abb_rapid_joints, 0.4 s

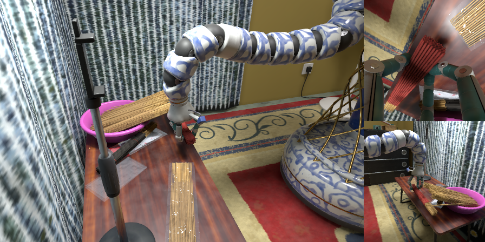R joints -57 15 34 11 38 -39 10, 762 -97 69, -15 -10 -98, 99 -1 -15, 23, tips 0 -31 147, 5 13 140, -6 13 141. Torso joints 122. Camera 964 574 559, -23 -82 -52, -96 28 -1
MoveAbsJ [-56.7,15.4,34.0,10.8,37.7,-39.2,9.9], vmax, fine, tool0;
g_MoveTo 23.4;
Set_thumb [0.0,-31.3,147.0];
Set_index [5.2,12.6,140.2];
Set_middle [-5.5,13.1,140.9];
Set_torso [122.1];

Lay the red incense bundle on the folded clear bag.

MoveAbsJ [-57.6,16.3,31.4,11.0,32.8,-39.4,11.4], vmax, fine, tool0;
g_MoveTo 8.5;
Set_thumb [0.0,-1.6,133.9];
Set_index [-7.5,-4.1,128.4];
Set_middle [8.2,-4.0,128.4];
Set_torso [124.0];
